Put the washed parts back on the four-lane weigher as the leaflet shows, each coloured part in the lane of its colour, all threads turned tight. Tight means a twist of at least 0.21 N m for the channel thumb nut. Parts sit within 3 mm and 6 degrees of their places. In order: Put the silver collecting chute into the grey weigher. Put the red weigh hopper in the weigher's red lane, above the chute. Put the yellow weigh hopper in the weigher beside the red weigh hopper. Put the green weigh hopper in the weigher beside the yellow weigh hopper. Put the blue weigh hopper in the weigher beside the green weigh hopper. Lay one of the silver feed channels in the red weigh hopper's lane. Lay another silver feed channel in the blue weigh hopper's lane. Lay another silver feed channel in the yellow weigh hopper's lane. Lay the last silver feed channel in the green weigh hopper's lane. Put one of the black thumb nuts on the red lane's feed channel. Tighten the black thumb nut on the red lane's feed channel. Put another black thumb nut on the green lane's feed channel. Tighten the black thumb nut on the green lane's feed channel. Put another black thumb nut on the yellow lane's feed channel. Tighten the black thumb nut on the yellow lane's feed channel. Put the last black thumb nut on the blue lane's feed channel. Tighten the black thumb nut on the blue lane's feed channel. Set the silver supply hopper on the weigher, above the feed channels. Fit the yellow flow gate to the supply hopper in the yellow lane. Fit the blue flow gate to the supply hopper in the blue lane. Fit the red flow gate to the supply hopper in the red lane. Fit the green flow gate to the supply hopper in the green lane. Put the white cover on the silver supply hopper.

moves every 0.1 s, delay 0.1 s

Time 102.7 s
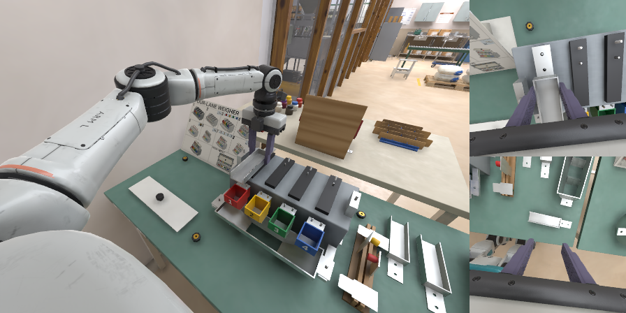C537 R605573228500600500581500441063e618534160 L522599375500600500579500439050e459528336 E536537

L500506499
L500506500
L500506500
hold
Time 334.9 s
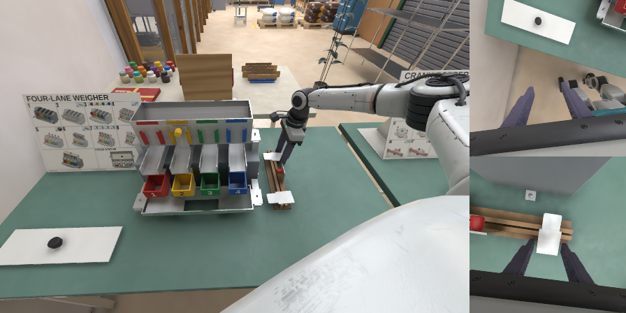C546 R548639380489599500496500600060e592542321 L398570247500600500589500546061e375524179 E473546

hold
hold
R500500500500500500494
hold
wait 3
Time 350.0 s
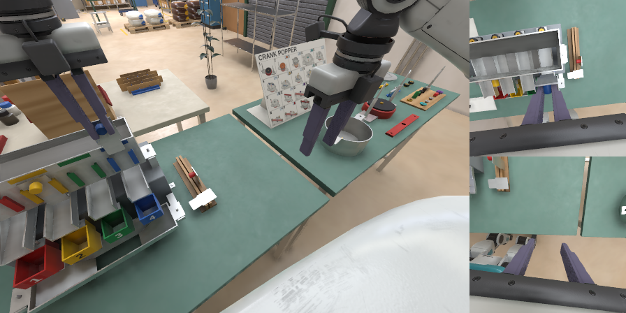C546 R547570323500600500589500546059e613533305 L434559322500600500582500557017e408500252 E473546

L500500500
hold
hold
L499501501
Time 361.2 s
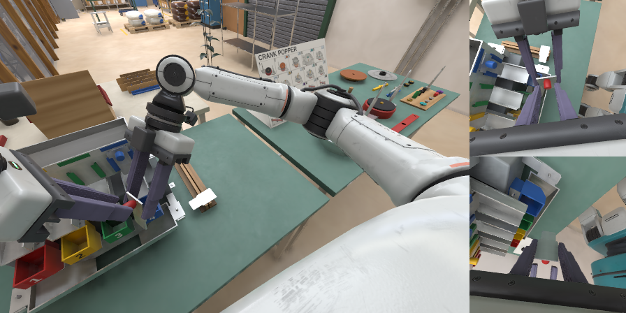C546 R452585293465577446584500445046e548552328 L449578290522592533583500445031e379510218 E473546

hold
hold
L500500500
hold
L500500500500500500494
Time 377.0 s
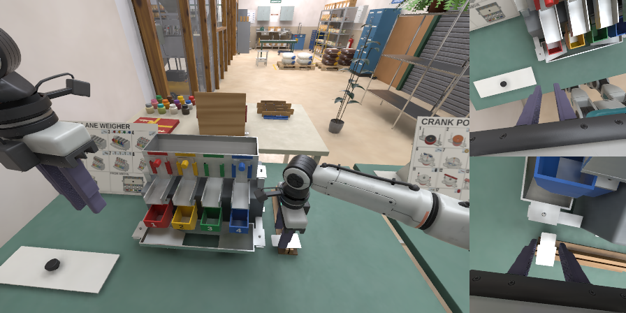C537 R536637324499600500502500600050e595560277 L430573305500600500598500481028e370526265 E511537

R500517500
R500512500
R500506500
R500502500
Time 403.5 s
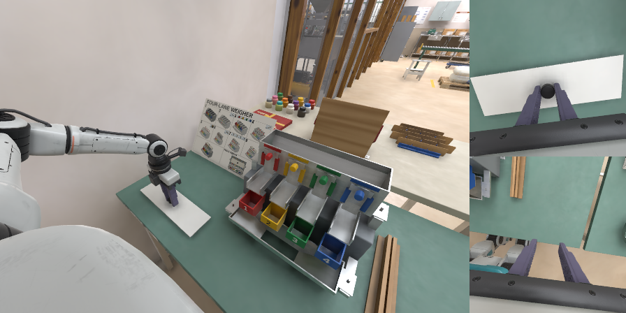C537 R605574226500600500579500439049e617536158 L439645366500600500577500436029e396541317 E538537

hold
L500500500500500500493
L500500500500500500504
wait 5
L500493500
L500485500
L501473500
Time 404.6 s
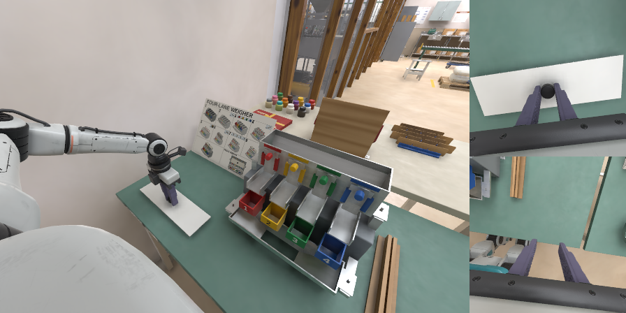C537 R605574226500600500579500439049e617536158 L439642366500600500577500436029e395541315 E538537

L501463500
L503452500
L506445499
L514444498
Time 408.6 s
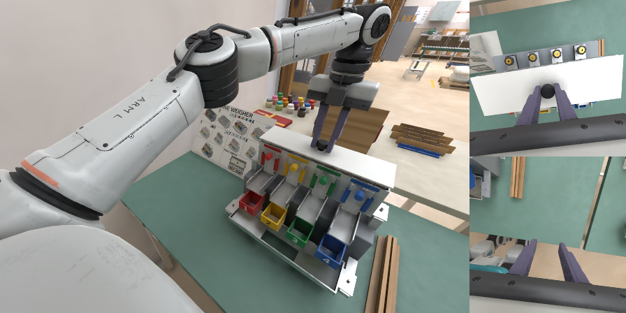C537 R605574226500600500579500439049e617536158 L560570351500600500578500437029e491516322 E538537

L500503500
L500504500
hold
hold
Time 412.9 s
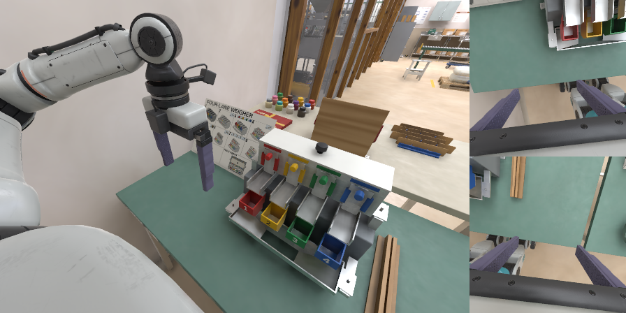C537 R605574226500600500579500439128e617536158 L473573329500600500579500439128e401528320 E538537

done
